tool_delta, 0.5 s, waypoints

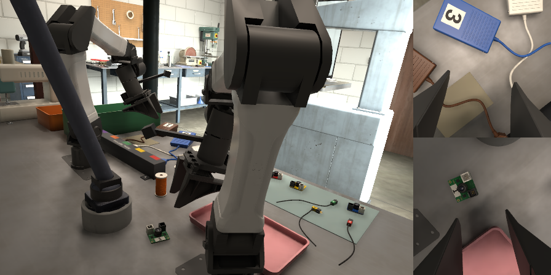R -40 294 510, -25 97 -7, -27 0 96, 55. L -158 245 1003, 45 89 2, -2 3 -100, 75. Camera 367, 2 31 95, 100 -8 0

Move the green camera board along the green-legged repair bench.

R527467533511498477500
